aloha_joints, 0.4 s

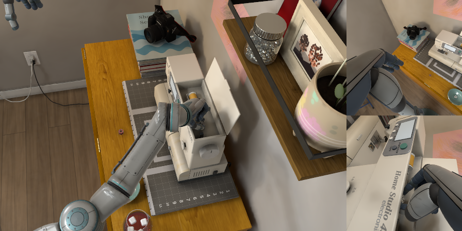R joints 101 7 99 37 -85 -64 -20, 795 -36 280, 52 -32 -79, 53 85 1, 1, tips 14 33 122, 16 64 122, 7 33 78, -8 30 71, -18 31 63. L joints 170 -17 -50 37 138 164 144, 397 198 659, 7 -36 -93, -58 -77 26, 93, tips 15 10 122, 21 -103 119, 4 -105 123, -13 -106 119, -28 -102 98. Torso joints 844. Camera 369 -548 1222, 31 50 -81, 89 -45 6
[2.962, -0.295, -0.871, 0.649, 2.416, 2.858, 2.515, 1.00, 0.015, 0.010, 0.122, 0.021, -0.103, 0.119, 0.004, -0.105, 0.123, -0.013, -0.106, 0.119, -0.028, -0.102, 0.098, 1.761, 0.116, 1.719, 0.643, -1.487, -1.108, -0.354, 0.01, 0.014, 0.033, 0.122, 0.016, 0.064, 0.122, 0.007, 0.033, 0.078, -0.008, 0.030, 0.071, -0.018, 0.031, 0.063, 0.844]

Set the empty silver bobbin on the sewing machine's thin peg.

[2.961, -0.295, -0.871, 0.649, 2.415, 2.858, 2.515, 1.00, 0.015, 0.010, 0.122, 0.021, -0.103, 0.119, 0.004, -0.105, 0.123, -0.013, -0.106, 0.119, -0.028, -0.102, 0.098, 1.760, 0.116, 1.720, 0.642, -1.487, -1.108, -0.354, 0.10, 0.015, 0.026, 0.122, 0.015, 0.069, 0.123, 0.007, 0.034, 0.080, -0.009, 0.030, 0.072, -0.017, 0.031, 0.064, 0.844]
